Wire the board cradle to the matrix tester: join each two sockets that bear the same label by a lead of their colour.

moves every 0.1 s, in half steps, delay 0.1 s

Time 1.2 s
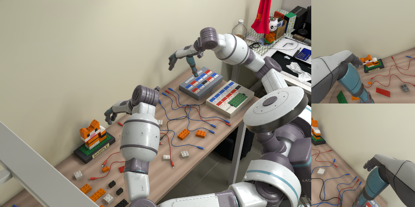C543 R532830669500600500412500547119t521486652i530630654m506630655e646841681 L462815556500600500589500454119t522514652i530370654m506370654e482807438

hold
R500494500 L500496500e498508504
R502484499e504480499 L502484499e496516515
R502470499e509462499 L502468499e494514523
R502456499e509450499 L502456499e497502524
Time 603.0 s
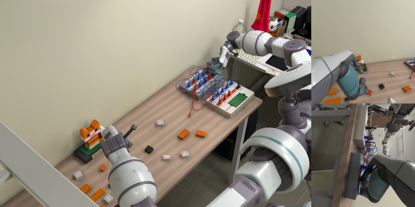C543 R572875727415551491504490401000t521545633i527568637m509556579e675808675 L462821537539582543574500433005t524460633i526423635m509445593e512787395

R506508505
R508512506
R509516505
R508522503
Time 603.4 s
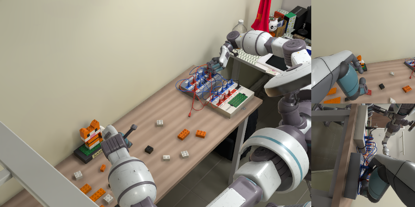C543 R572875727414551491504490401000t522545633i527568637m509556579e674809675 L461820537539582543574500433005t524460633i526423635m509445593e512787395

R506526505
R506528505
R506530505
hold
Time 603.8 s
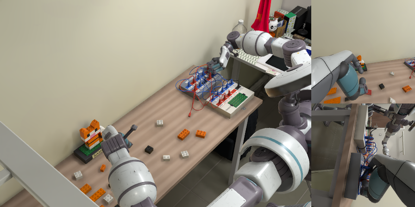C543 R572875727415551491504490401000t520545633i527569637m509556579e674809675 L462820537539582543574500433005t524460633i526423635m509445593e512786395

hold
R503512502
R500498500
R500496500t505510495i502489492m500499503
Rt504502498i501500496m500498509
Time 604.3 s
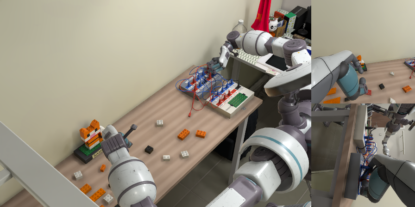C543 R572875727415552491504490401000t521545633i527568637m509556579e675808676 L461821538539582543574500433005t524460633i526423635m509445593e512787395

Rt503495500i499508498m500501510
Rt502494500i499509499m500499509
Rt501494501i499508501
Rt500497500i499505500m500499504
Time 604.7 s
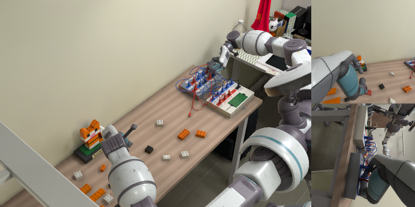C543 R572874727415551491505490401006t524539633i526578635m509554591e675808675 L461820538539582543574500433005t524460633i526423635m509445593e512787395

R500500500t500499500
Rt500501500i500501500
Ri500499500
Ri500498500
Ri500497500
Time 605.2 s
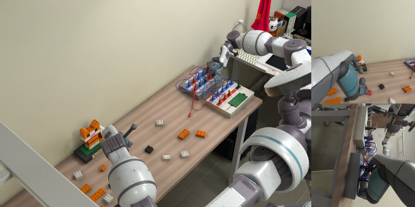C543 R572874727414551491505490401007t524539633i526579635m509554593e675808675 L462820538539582543574500433005t524460633i526423635m509445593e512787395

hold
hold
Ri500499500
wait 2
R500498500t500501500i500498500
R498496499t500499500i500499500
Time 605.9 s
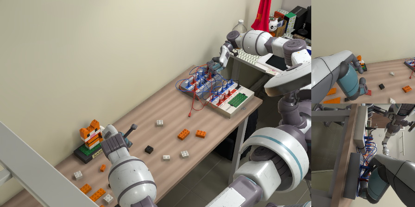C543 R572874727414551491505490401006t524540633i526577635m509554593e675808675 L462820538539582543574500433005t524460633i526423635m509445593e512787395

Ri500501500
Ri500501500
R502500501
hold
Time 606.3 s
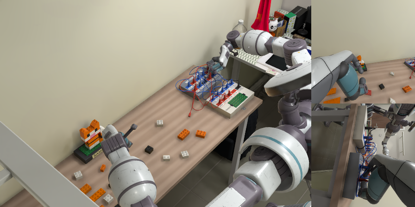C543 R572874727414551491505490401007t524539633i526577635m509554593e675808675 L462821538539582543574500433005t524460633i526423635m509445593e512787395

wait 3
R497494500t500502500i500499500
R494490501t500504499i500497499m500500497
R493486502t500501500i500499500m499500500
R493486502t500501500i500499500m500500501
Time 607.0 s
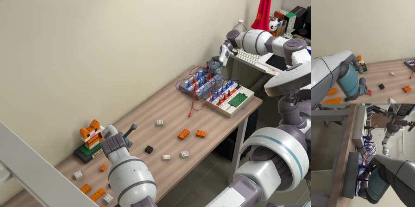C543 R571872727414551491505490401003t524541633i526576635m509554592e675808676 L462820538539582543574500433005t524460633i526423635m509445593e512787395

R495488503t500503500i501496500
R496492502i501495500
Rt500504500i501495500
Rt500503500i500495500
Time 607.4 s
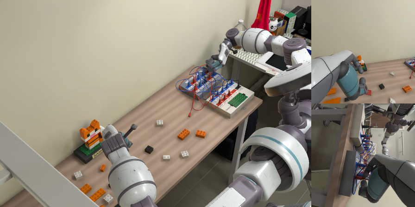C543 R570870727415551490505490401000t524544633i527572635m509554593e674807676 L461821538539582543574500433005t524460633i526423635m509445593e512787395

Rt500503500i500495500
Rt500503500i500501500
Rt500504500i500502500
Rt500501499i500497499m500500499
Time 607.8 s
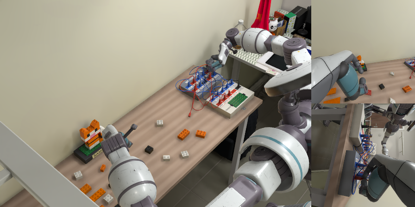C543 R570870727414551491505490401000t524547633i527570636m509554593e674807676 L462820538539582543574500433005t524460633i526423635m509445593e512787395

R500504500t500503497i501492497m500500497
R500506500t501504497i502491496m500499496
R499510502t501506497i502492496m500500496
R499514502t501507497i501491496m500500496
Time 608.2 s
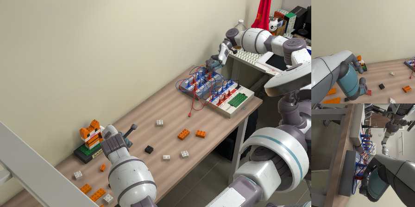C543 R570870727414551490505490401000t524548632i528567635m509554590e674807676 L462820538539582543574500433005t524460633i526423635m509445593e512787395

R499520502t501509496i501490495m500500496
R498522503t502510495i502489494m500500496
R498524503t503511495i502487493m500500496
R498524503t504512495i503486492m500500496
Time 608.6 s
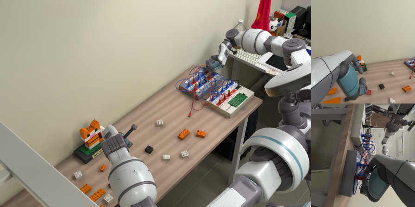C543 R570871727414551491505490401000t522549631i528568635m509554585e673808676 L462820537539582543574500433005t524460633i526423635m509445593e512786395

Rm500500496
Rm500501497
Rm500501498
hold
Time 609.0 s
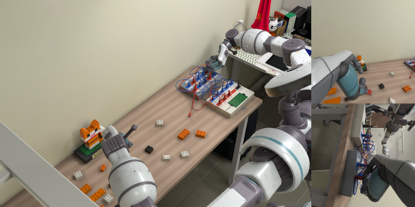C543 R570871727415551491505490401000t521549630i528568635m509555579e673808676 L462820537539582543574500433005t524460633i526423635m509445593e512787395

R499520504
R499510502
R500498500m500501499
R498496499t504506498i502492495m500500502
Rt503497501i500502499m500499508
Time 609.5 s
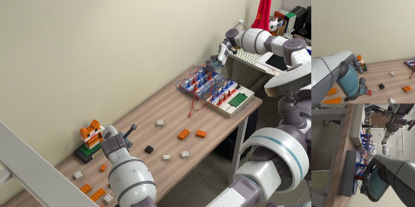C543 R570871727415551491505490401000t522549631i528567635m509555579e674807676 L462821538539582543574500433005t524460633i526423635m509445593e512787395

Rt502491502i499509500m500499509
Rt501490502i498510500m500500508
Rm500500507
Rt500497501i499502501
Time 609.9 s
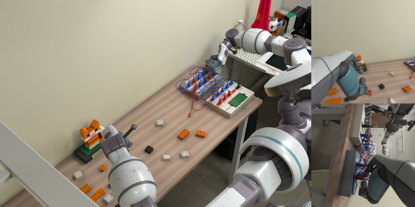C543 R570871727414551490505490401006t524539633i526577635m509554591e674807676 L461820538539582543574500433005t524460633i526423635m509445593e512787395

hold
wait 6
R504498501
R510496503
R518488504
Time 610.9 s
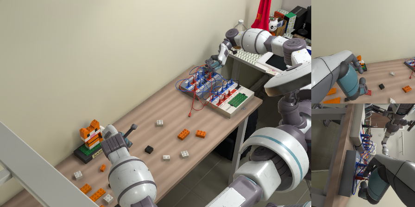C543 R570870727414551490505490401007t524539634i526577636m509554593e675807676 L461821538539582543574500433005t524460633i526423635m509445593e512787395

R526480503i500501500
R533468503t500498500i500502500
R534458502498500499500e537472498
R529450495495504496500e544466499
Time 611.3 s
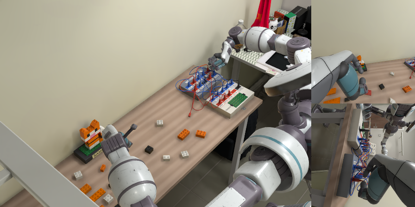C543 R576865728414551491505490401008t524538634i526579636m509554593e682803676 L462821538539582543574500433005t524460633i526423635m509445593e512786395

R518448484492508491500
R504452472488512486500
R490456464484514482500
R482466455480518480500
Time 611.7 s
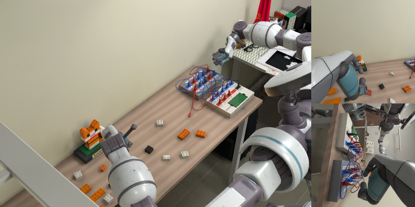C543 R579855724418557493497484401010t524537634i526579636m509554593e692797675 L462820538539582543574500433005t524460633i526423635m509445593e512787395

R478472450477520477500
R477476449476520479500
R475482447478520480500
R476484446479520478500
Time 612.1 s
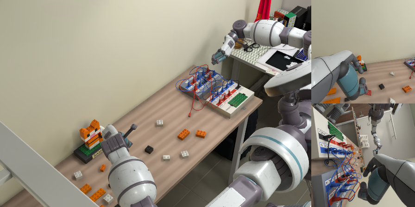C543 R574850713427569494479470407010t524537634i526579636m509554593e698793674 L462821538539582543574500433005t524460633i526423635m509445593e512787395

R473486443477520477500e517476495
R472490442477520477500
R472492442477520477500
R475496445479520478500
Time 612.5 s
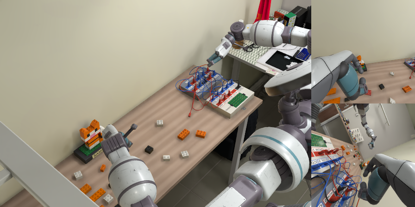C543 R569848701439579493460461417010t524537634i526579636m509554593e701789673 L462820538539582543574500433005t524460633i526423635m509445593e512786395

R475496447479520478500
R475500447479520478500
R472500445479520478500
R472504442477522477500
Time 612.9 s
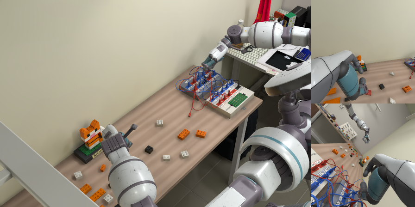C543 R564848690452587488441458431010t524537634i526579636m509554593e701786673 L462820538539582543574500433005t524460633i526423635m509445593e512786395

R472506442477522477500
R475508447479520478500e488480503
R475510450479520478500e482476504
R474512449479520478500
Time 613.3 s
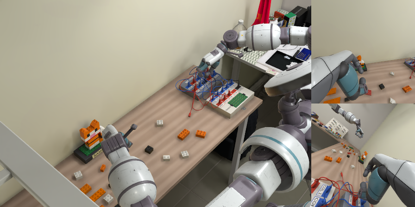C543 R559850678464591480425459448010t524537634i526579636m509554593e698782674 L462821538539582543574500433005t524460633i526423635m509445593e512787395

R474514446477520477500
R475522447477520477500
R472522448477522477500
R474524452479522478500
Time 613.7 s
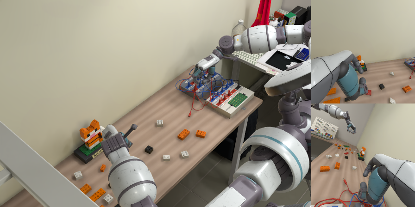C543 R553853667476592469412466467010t524537634i526579636m509554593e691778675 L462821538539582543574500433005t524460633i526423635m509445593e512786395

R477526454480520480500
R481532457479520478500
R479536456477520477500
R480540461480520477500
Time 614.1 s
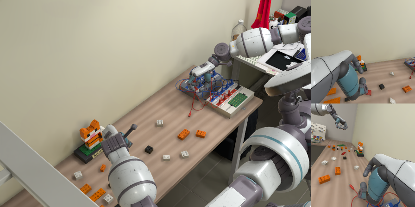C543 R549859656486589458404478486010t524537634i526579636m509554593e683774676 L462820538539582543574500433005t524460633i526423635m509445593e512786395

R482542468482520478500
R485546470480520480500
R488552473482518481500
R490556480487514485500
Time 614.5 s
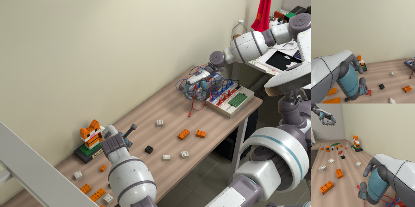C543 R546869649493584446400493502010t524537634i526579636m509554593e673773676 L461821538539582543574500433005t524460633i526423635m509445593e512786395

R494554488490510490500
R497548495
R498540499498502499500
R500528500
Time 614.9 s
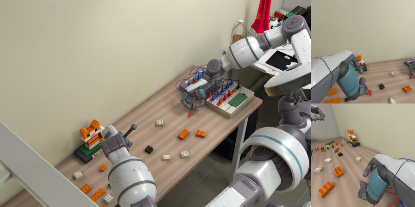C543 R544879646495581441400500508010t524537634i526579636m509554593e668778677 L461821538539582543574500433005t524460633i526423635m509445593e512786395

R500518500
hold
hold
R500500500
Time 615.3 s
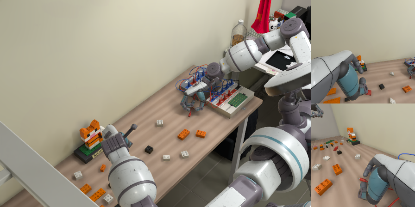C543 R544883646495581441400500508010t524537634i526579636m509554593e668779677 L462821538539582543574500433005t524460633i526423635m509445593e512786395

hold
hold
R497502498
R491506495
R486510492
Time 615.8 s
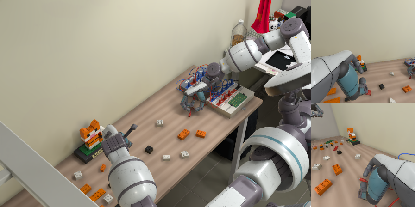C543 R544883646495581442400500508010t524537634i526579636m509554593e667780677 L462821538539582543574500433005t524460633i526423635m509445593e512786395

R485514490
R488516493
R492518497
R496516499
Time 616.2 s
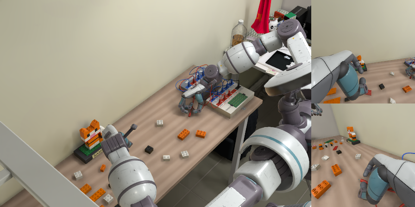C543 R541886644495581441400500508010t524537634i526579636m509554593e664782677 L461821538539582543574500433005t524460633i526423635m509445593e512786395

R498514499
R500510500
R500508500
hold
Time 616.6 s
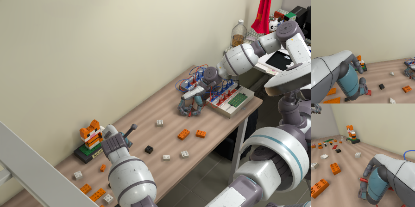C543 R541889644495581442400500508010t524537634i526579636m509554593e663784677 L462821538539582543574500433005t524460633i526423635m509445593e512786395

hold
R504504501500502500500t500503500i500498500
R506506502500504500500t500506500i501494500
hold
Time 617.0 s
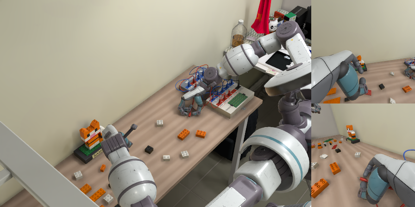C543 R541889645494581442400500510006t525539633i526577636m509554593e664783677 L462821538539582543574500433005t524460633i526423635m509445593e512786395

Ri501494500
R500504500i500495500
Rt498502500i500495500
Rt499498500i500499499
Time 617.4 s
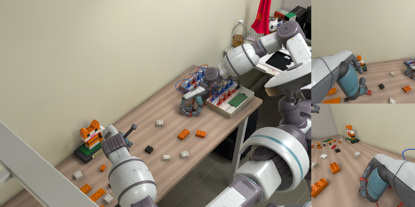C543 R542889645494581442401500510000t525542633i527570636m509554593e664783677 L462821538539582543574500433005t524460633i526423635m509445593e512786395

Rt499500499i500498498m500500499
Rt500503499i501497498m500500496
Rt500504499i501495498
Ri501496498m500500496
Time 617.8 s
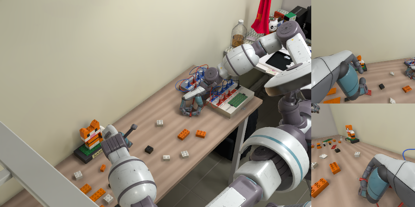C543 R542889645494581442401500510000t526542632i528569635m509554590e664783677 L462821538539582543574500433005t524460633i526423635m509445593e512786395

Rt499505498i500496498m500500496
Rm500500496
Rm500500496
Rt500504499m500500496
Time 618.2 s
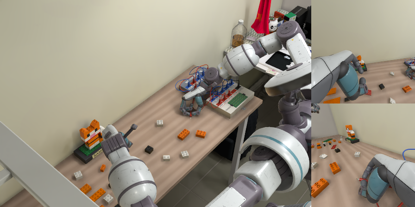C543 R542889644494581442401500510000t525543632i527569635m509554585e664783677 L462820538539582543574500433005t524460633i526423635m509445593e512786395

Ri501495498m500500496
Rm500500496
hold
Rt500505499m500501498
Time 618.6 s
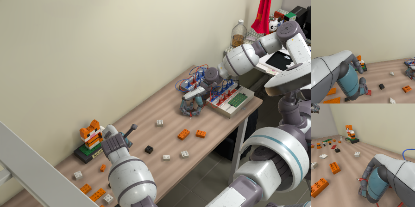C543 R542889645494581442401500510000t525543632i528568635m509555579e664783677 L462820538539582543574500433005t524460633i526423635m509445593e512786395

hold
Rt500506498
R500498500t500508497i501493496
R500494500i501492496
R500486500i501493497
R500478500t501505498i501495498
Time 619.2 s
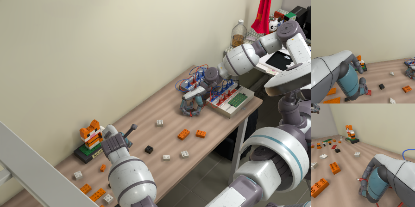C543 R542888645494581442401500510000t525544633i527569635m509555579e664782677 L461821538539582543574500433005t524460633i526423635m509445593e512786395

R500470500t501504499i501496498
R500466500
R500470500
R502476501
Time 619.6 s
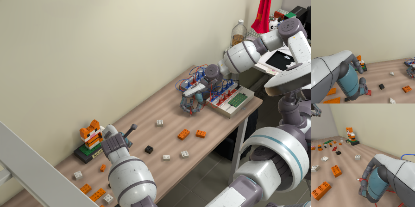C543 R542882644494581442401500510000t525543633i528569636m509555579e666778677 L462820538539582543574500433005t524460633i526423635m509445593e512786395

R500486500
hold
hold
hold
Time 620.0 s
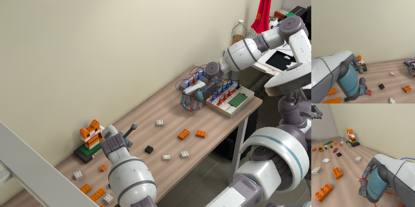C543 R542879644494581442401500510000t525543633i528569636m509555579e666776677 L461821538539582543574500433005t524460633i526423635m509445593e512786395

R502494501502498501500
R506486502505494507500
R512474501511490511500
R517468501513484515500
R520458503518480519500
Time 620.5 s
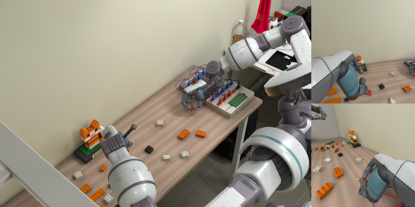C543 R543876645492584446400494505000t525543633i528569636m509555579e671776677 L461821538539582543574500433005t524460633i526423635m509445593e512786395

R525456504518480522500
R526452505520478523500
R529454505520478523500
R528454507520478523500t501505498i500495498
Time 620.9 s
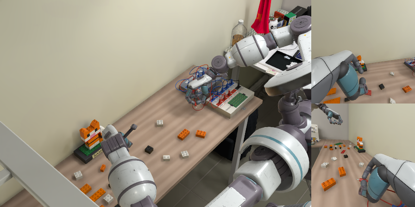C543 R548867646486589457403478487000t525543633i528569636m509555579e683776676 L462821538539582543574500433005t524460633i526423635m509445593e512786395

R529456508520478523500t502506497i501494497
R530460511518478522500t501505498i501495498
R533462510518478522500i501496498
R534464512521478522500
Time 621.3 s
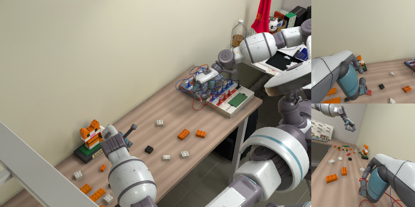C543 R554858648477592468411466468000t525543633i527569636m509555579e695780674 L462821538539582543574500433005t524460633i526423635m509445593e512786395

R537466514521478522500t501506497i501494497
R539468515518478522500t501507497
R542474518518478522500t501508496i501493496
R544482519520478523500t502509496i502492496
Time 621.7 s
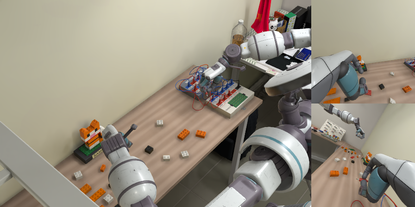C543 R562851652466591477424459449000t525544633i527569636m509555579e707783671 L462821538539582543574500433005t524460633i526423635m509445593e512786395

R544488522520478523500
R546494523520478520500t502510496i502491495
R547498524520478520500
R546502526520478523500
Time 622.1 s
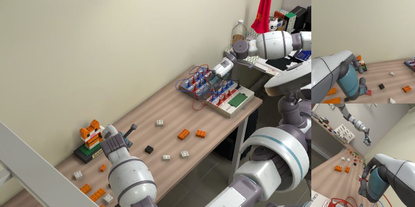C543 R571848657454587485441457432000t526544633i529569636m509555579e717787667 L462821538539582543574500433005t524460633i526423635m509445593e512786395

R546502529520478523500
R546504529521478522500
R545506527520476520500
R543506529521478522500
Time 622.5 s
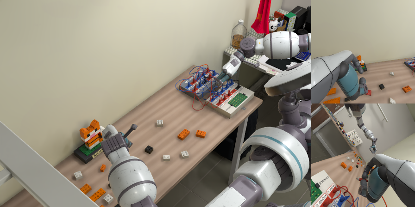C543 R580848663441580489460460417000t526544633i529569636m509555579e724789664 L462821538539582543574500433005t524460633i526423635m509445593e512786395

R542508531521478522500
R544510532521478522500t501508496i500492496
R544512532520478520500t501507497i500493496
R542512531520478520500t501508496i501492496
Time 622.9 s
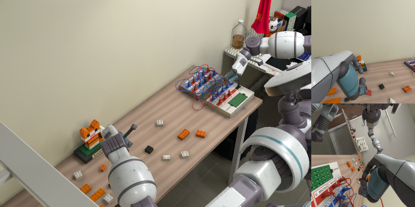C543 R589850669430571490481469407000t525544633i527569636m509555579e729791661 L462821538539582543574500433005t524460633i526423635m509445593e512786395

R541514532521478522500t502509496i502491496
R538514532520478523500i502491495
R538518532521478522500
R536524528518480519500
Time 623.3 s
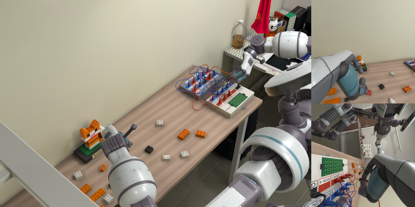C543 R598852676421560488500481402000t526544633i528568636m509555579e731791660 L462821538539582543574500433005t524460633i526423635m509445593e512786395

R531530525516484515500
R521542519511490511500t501508496i501492496e492500507
R511550511508494506500t501509496i501491495
R503552505t501506497i501494497
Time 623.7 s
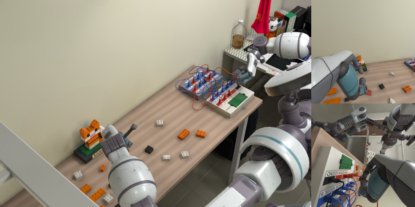C543 R603859680416552485512492401000t526544633i528568636m509555579e730792660 L462821538539582543574500433005t524460633i526423635m509445593e512787395

R500550500t501507496i501493496
R500538500500500500500t501505498i501496498
R501526498
R501514498
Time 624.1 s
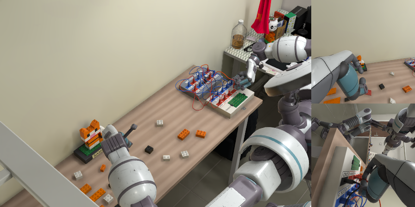C543 R603868681416552485513493401000t526544633i527569636m509555579e728793661 L461821538539582543574500433005t524460633i526423635m509445593e512786395

hold
R500502500
hold
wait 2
R502502504501500506500
